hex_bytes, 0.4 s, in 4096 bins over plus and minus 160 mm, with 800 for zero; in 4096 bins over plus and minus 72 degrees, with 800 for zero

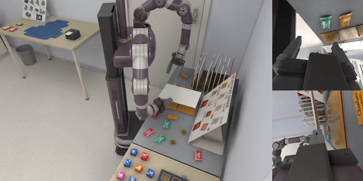R 180 936 948, 83 6 55, -3 100 -8, 3. L 234 931 1228, -39 77 -51, 60 -21 -78, 94. Base. Camera 1016, -3 66 75, 100 5 0

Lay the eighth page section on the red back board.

7E188782F80A80080FFFD800800800800800800000800800800
